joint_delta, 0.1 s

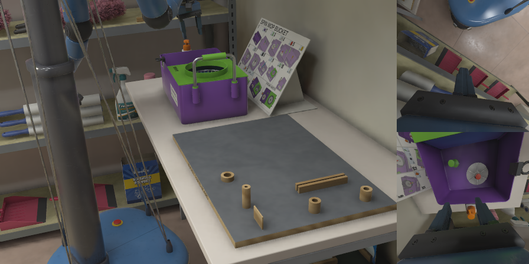R joints -37 28 82 -5 -104 -33, 518 96 1035, 13 0 -99, -93 36 -12, 56. L joints 92 -8 60 0 -52 0, 73 431 671, 0 0 -100, -100 -3 0, 0. Torso joints 820. Base. Camera -608 -1446 1487, 53 73 -43, 79 -61 -6

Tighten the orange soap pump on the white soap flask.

R490552396522528434500 B500500500
